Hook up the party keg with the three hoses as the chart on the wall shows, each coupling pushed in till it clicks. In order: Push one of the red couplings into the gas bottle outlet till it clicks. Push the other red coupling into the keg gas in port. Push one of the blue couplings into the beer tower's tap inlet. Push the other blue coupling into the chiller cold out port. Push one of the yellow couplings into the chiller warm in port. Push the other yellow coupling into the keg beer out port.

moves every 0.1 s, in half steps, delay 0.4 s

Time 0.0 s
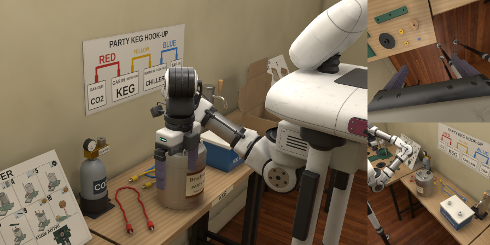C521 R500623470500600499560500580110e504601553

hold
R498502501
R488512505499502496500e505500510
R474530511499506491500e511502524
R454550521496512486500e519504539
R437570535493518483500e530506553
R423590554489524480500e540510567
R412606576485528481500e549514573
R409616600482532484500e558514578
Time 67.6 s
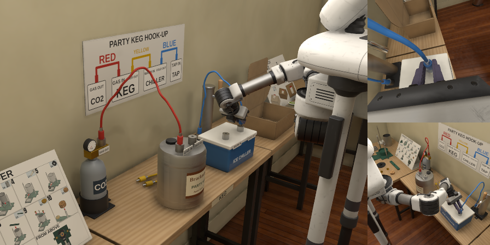C521 R570666682543564564583501444018e627590642

hold
hold
hold
R501530502
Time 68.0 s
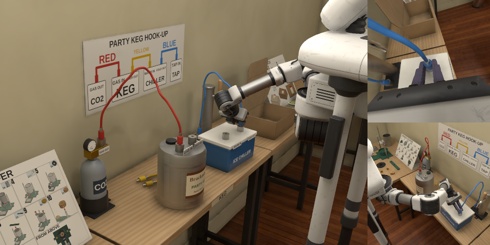C521 R570667682543562565583501444018e626591642

R501536502
R501540502
R501544502
hold
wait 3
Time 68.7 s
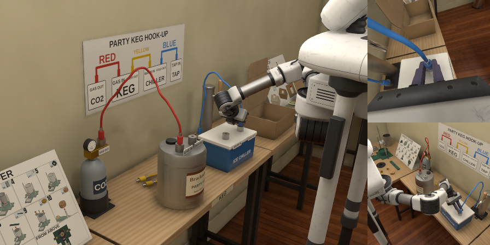C521 R570668682543562565583501444018e625591642

R501524502
R501512502
R499504502
R499498502
R500496500
hold
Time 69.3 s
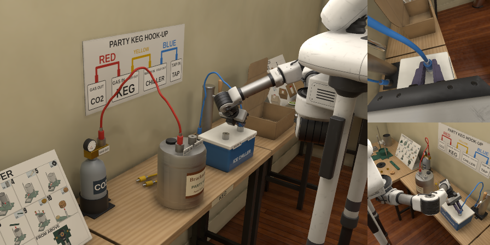C521 R570668682543563565583501444018e626591642

R500496500
hold
hold
hold
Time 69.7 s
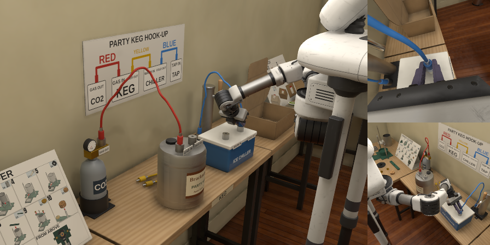C521 R570668682543565563583500444018e627591642

R500500500500500500500
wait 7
R500500500500500500526
hold
hold
hold
hold
hold
R495498494
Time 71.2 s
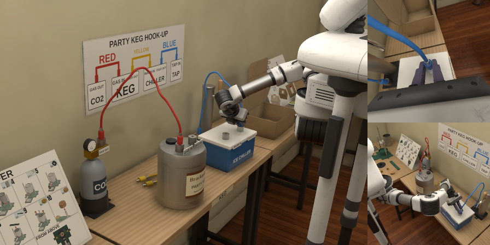C521 R570668682543565563583500444019e627591642

R483488474497500503500
R463476449492500506500
R439466433484502512500
R417464429478504516500
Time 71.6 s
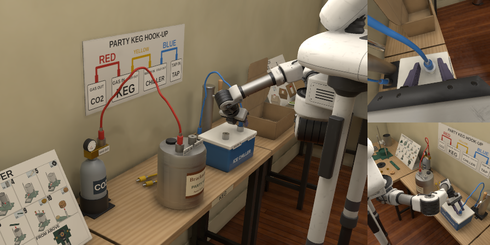C521 R570668682543565563583500444044e627590642

R400472430473504521500
R391486433470506524500e449528518
R384504435467506527500e444544520
R381518437464506529500e440552519
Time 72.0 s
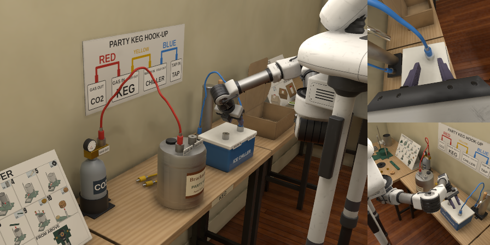C521 R558662670538574556582501443044e622589642

R383530439464506529500e441554515
R382536441466506529500e440560513
R382542441466506529500e443564510
R384544442466506529500e444568506
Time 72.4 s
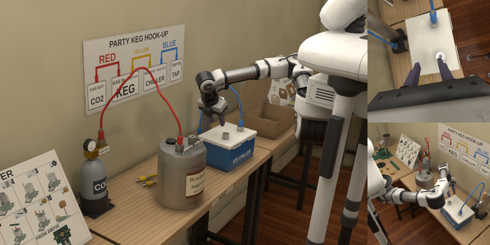C521 R535661657525590535580502439044e610596646

R384544442466506529500e443572501
R384544442466508529500
R386544442466508529500
R388546443466508529500
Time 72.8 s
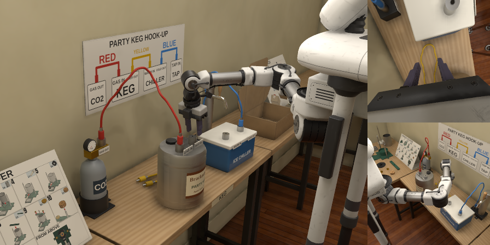C521 R511669644507599511576502435044e598608648

R392546442468508530500
R400548444470510529500
R415546449473510527500
R434548457478508525500
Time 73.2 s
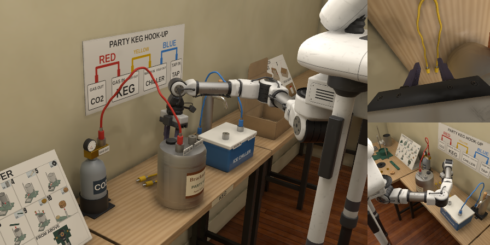C521 R488678632487598487572500431044e586623646

R459546469485506521500
R481542482492506514500
R494526492496504507500
hold
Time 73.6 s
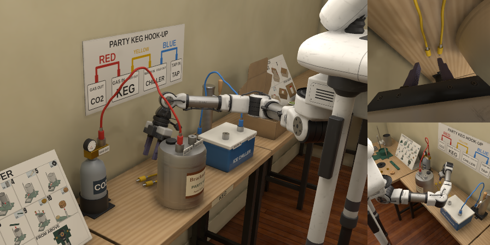C521 R471688621469590470568499427044e579637643

R500500500499500502500
hold
hold
hold
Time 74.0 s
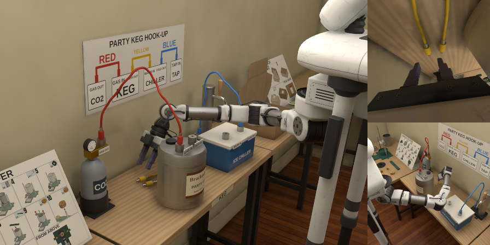C521 R468694619463587467566500425044e581642642

R498518499500500500492
R496536499
R495546496
R495542496
R497538497
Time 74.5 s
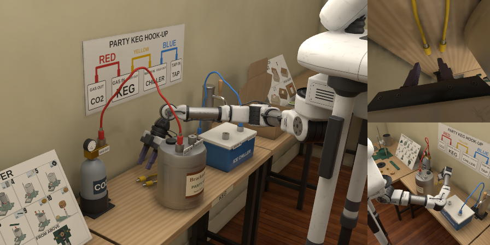C521 R468694619462586467566500425044e581643642

R497532497
R497526497
R496520499
hold
